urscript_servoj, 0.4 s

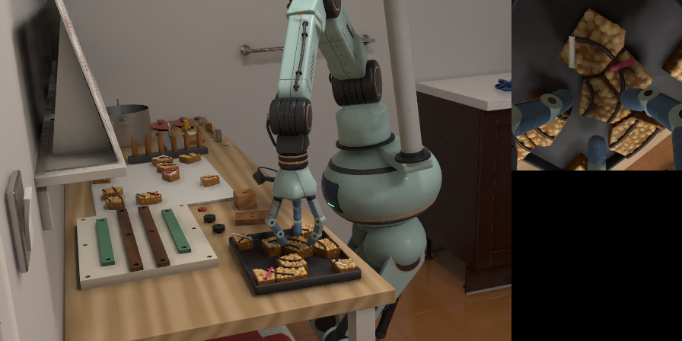R joints -58 40 91 -8 45 -130, 276 475 904, -1 1 -100, -97 -23 1, 50, tips 0 -32 147, 29 16 147, -28 16 147. Torso joints 284. Base. Camera 566 1704 1418, -16 -95 -28, -98 19 -6
servoj([-1.0125, 0.7038, 1.5811, -0.1383, 0.7908, -2.2653])
rq_move(166)
set_thumb([0.000, -0.032, 0.147])
set_index([0.029, 0.016, 0.147])
set_middle([-0.028, 0.016, 0.147])
set_torso([0.284])
set_base([0.000, 0.000, 0.0000])

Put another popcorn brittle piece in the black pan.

servoj([-0.9429, 0.5993, 1.7096, -0.1373, 0.7626, -2.0894])
set_middle([-0.029, 0.016, 0.147])
